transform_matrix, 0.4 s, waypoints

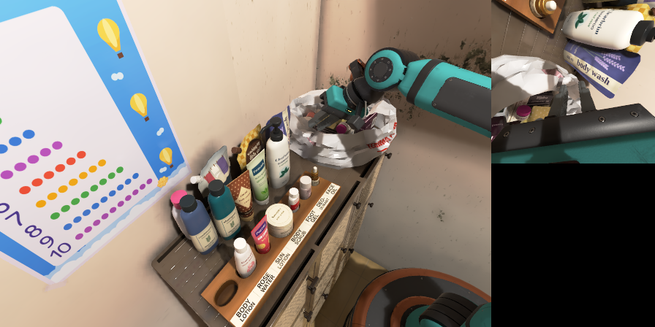R 572 -85 147, 63 14 -76, 54 63 56, 22. Camera 306 447 601, 52 -48 -71, -76 -64 -13
matrix: -0.561 0.535 0.632 0.572 0.764 0.629 0.145 -0.085 -0.320 0.563 -0.762 0.147; gripper: 0.022

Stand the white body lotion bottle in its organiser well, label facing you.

matrix: -0.374 0.907 0.193 0.597 0.927 0.358 0.116 -0.140 0.036 0.222 -0.974 0.146
